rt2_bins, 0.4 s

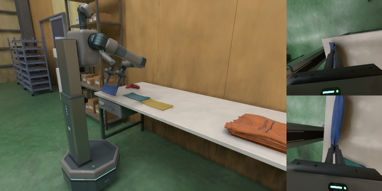R 403 54 900, -45 -1 -90, 90 0 -45, 8. L 402 277 899, -44 0 -90, 90 0 -44, 6. Base. Camera -644 -1474 1356, 66 69 -30, 72 -69 -1

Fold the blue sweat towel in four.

0 154 128 114 129 134 128 242 154 128 114 129 133 128 245 128 128 128
